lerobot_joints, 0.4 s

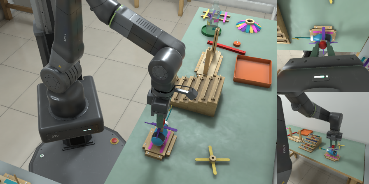R joints -49 24 88 0 68 168, 399 292 918, 0 0 -100, 87 -48 0, 25. Torso joints 327. Camera 1051 50 1685, -71 18 -68, 25 97 0
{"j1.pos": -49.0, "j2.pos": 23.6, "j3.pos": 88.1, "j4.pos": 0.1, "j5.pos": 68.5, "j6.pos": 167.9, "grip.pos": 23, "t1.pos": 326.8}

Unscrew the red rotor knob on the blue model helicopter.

{"j1.pos": -49.0, "j2.pos": 23.5, "j3.pos": 88.0, "j4.pos": 0.0, "j5.pos": 68.5, "j6.pos": 155.0, "grip.pos": 0, "t1.pos": 326.8}
